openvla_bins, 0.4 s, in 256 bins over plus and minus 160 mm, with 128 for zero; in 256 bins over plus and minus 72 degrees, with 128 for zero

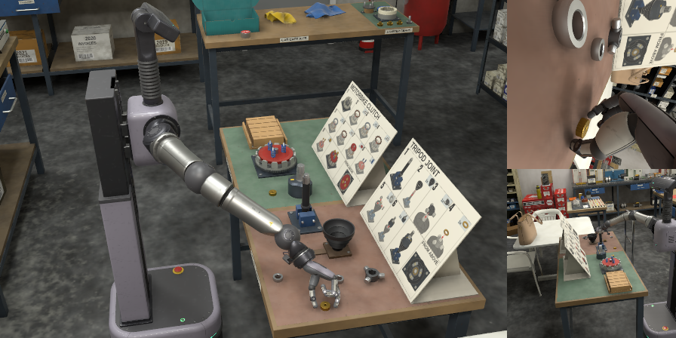R 190 356 1552, 1 97 -22, 100 -1 -1, 25, tips 13 13 105, 13 66 106, 5 37 62, -8 33 55. Base. Camera 1123, -2 -86 -52

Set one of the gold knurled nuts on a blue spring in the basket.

128 128 128 128 128 128 53 128 133 128 128 123 128 128 128 128 128 128 128 128 128 128
